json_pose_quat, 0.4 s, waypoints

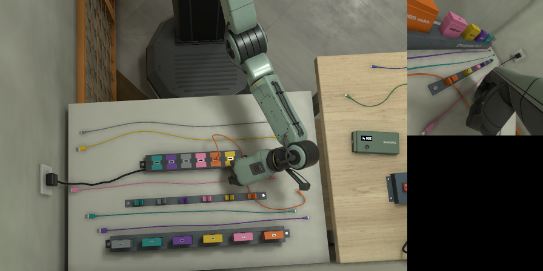R 636 86 879, -24 -9 -97, 35 -94 1, 7, tips 22 37 128, 24 75 131, 8 52 90, -13 48 80. Base. Camera 799 -56 2269, -20 1 -98, 5 100 0
{"arm": {"position": [0.636, 0.086, 0.879], "rotation": [0.025, 0.976, 0.174, -0.126], "gripper": 0.007, "thumb": [0.022, 0.037, 0.128], "index": [0.024, 0.075, 0.131], "middle": [0.008, 0.052, 0.090], "ring": [-0.013, 0.048, 0.080]}, "base": [0.000, 0.000, 0.000]}

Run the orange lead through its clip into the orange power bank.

{"arm": {"position": [0.635, 0.086, 0.869], "rotation": [0.023, 0.977, 0.165, -0.131], "middle": [0.008, 0.053, 0.090]}}
